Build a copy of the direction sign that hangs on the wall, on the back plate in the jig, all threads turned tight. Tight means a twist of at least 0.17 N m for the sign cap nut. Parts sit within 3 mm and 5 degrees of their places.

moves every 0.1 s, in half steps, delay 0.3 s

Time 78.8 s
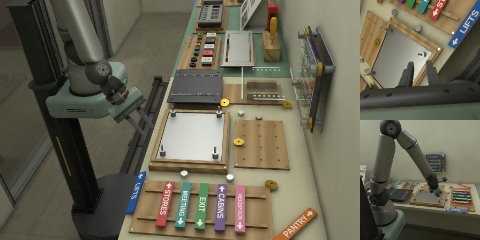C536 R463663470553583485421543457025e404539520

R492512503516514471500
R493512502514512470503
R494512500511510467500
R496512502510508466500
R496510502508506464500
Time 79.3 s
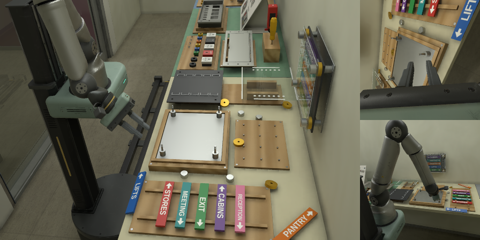C536 R461665471572568486431568478025e397543510

R496512502508504464503e447562430
R494514500508504464500
R494514500508504464500
R496516502508502464500
R494516503508502464503
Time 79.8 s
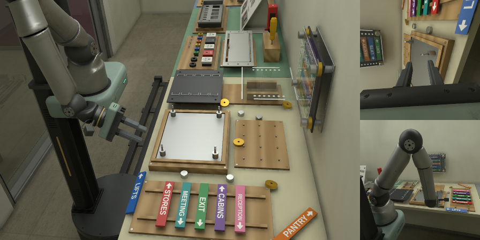C536 R459669471589543485456589489031e386556492

R493516502508502467500
R494516500506500470500
R497512500503500479500
R499508501504500487500
R499504501
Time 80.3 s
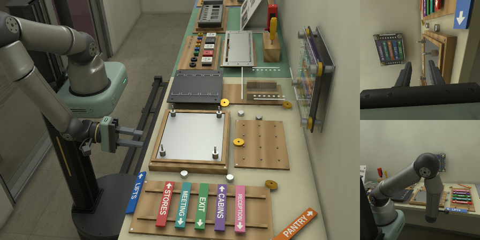C536 R458673471598512485488599498034e373580477

hold
hold
hold
B500503500
B500510500
B500520500
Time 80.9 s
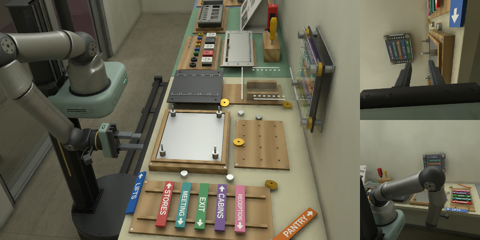C536 R457675471599501485499600500034e369589473

B500529500
B500538500
R500500500500500497500 B500545500
B500552500
R500498500500500500500 B500557500
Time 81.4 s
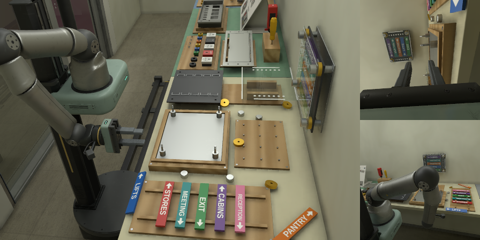C536 R458675479599501485499600500034e370589481

B500561500
B500564500
B501566500
B501567500
B500566500
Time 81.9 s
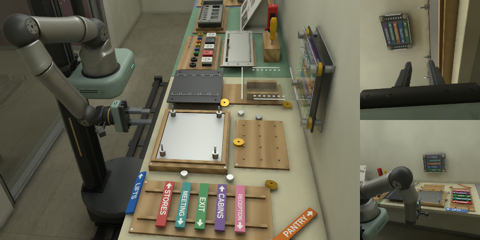C536 R462675509599500485500600500034e374589510

B500564500
B500561500
B500556500
B500550500
B500544500
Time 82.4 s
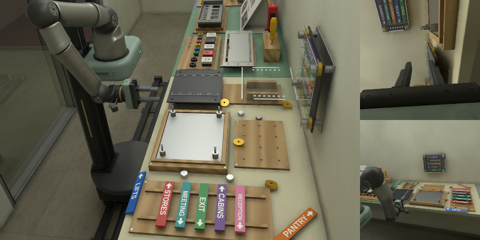C536 R468675545599500485500600500034e380590546

B500536500
B501528501
B501519501
B499510500
hold
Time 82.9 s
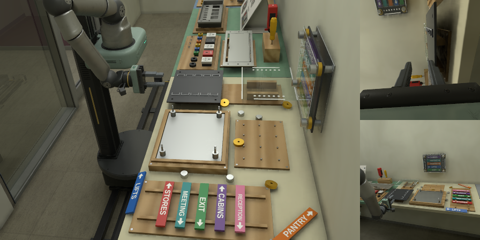C536 R472675572599500485500600500034e384590573

hold
hold
hold
hold
R503510497
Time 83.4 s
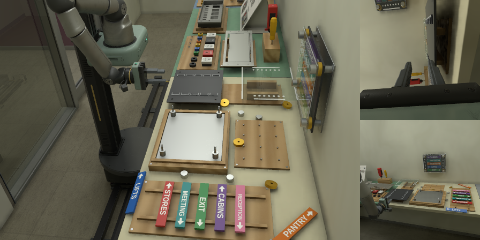C536 R473675577599500485500600500034e385589578

R505524494
R512538490
R518544486
R531532487
R538514491
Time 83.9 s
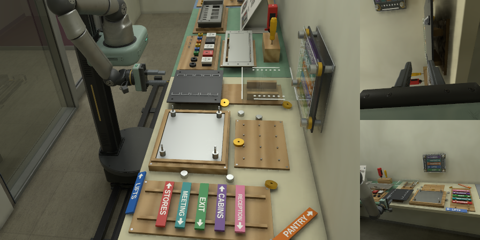C536 R474677576599500486500600500034e385592577

R535504494
R525502496
R513500498
hold
hold
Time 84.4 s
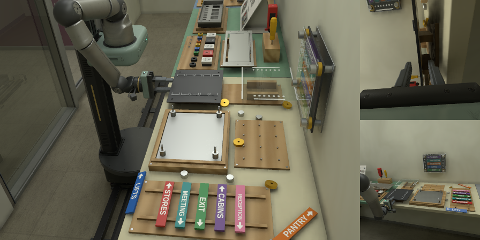C536 R482684574599500486500600500034e391600572

R500500500500502500488
hold
hold
hold
R500500500500500500478
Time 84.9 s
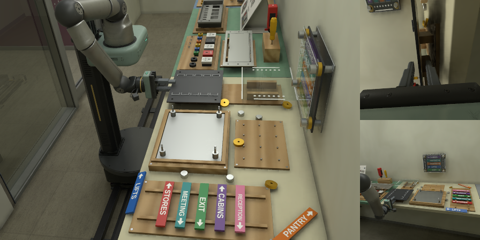C536 R483684573599500485500600500022e392601572

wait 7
R501500499
hold
hold
hold
R499490499
R499478499
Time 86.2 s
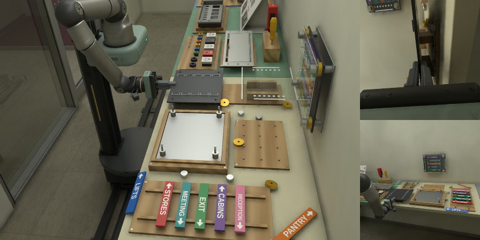C536 R483684573599500485500600500005e392601572

R500460497
R499452489498498496500
R497456459e494464516
R494468427e494474513
R492480408e500488506
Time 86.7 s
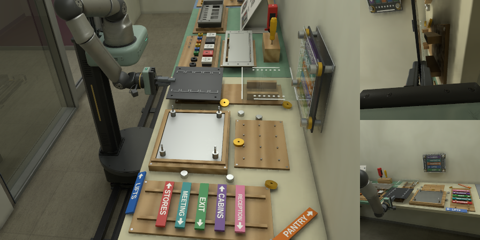C536 R483678572599501485499600501005e392595574

R491486403e503500500
R491492400
R490494399
R491494400498502496500
R491496400
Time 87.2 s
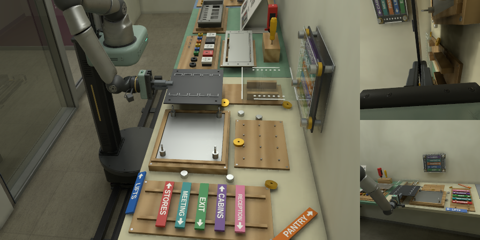C536 R481672550599501486499600500005e392588577

R491498400
R491500400
R491502400
R490502401
R493504413
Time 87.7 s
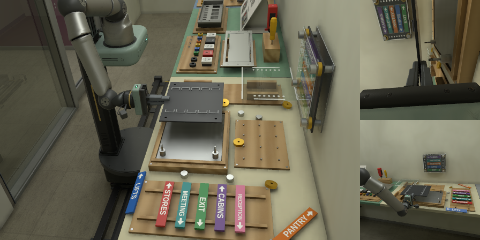C536 R479671522599500486500600500005e395594573

R494504427
R495502449
R497502470
R498500487
R500498497
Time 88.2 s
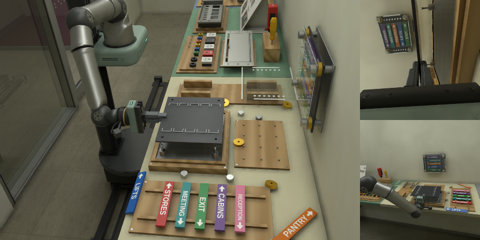C536 R477672498599500486500600500005e401607568

hold
hold
R500500500500500494500
R499504501
R499508501500502494500
R500508503
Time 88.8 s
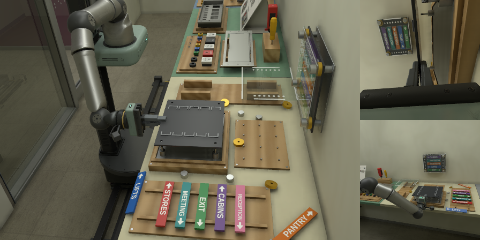C536 R476673496599500485500600500005e402610568

R500508503
R500508500
R500510500
R500510500
R500510500
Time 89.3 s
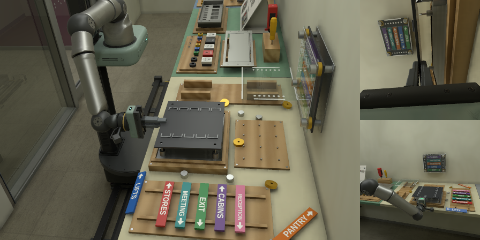C536 R476675496599498484502600500005e401613567

R501510501
R501508501
R500508500
R500508500
R500508500
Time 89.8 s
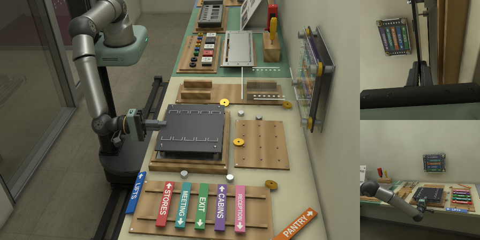C536 R476679496599498484502600500005e401616567

R500506500
hold
hold
hold
hold
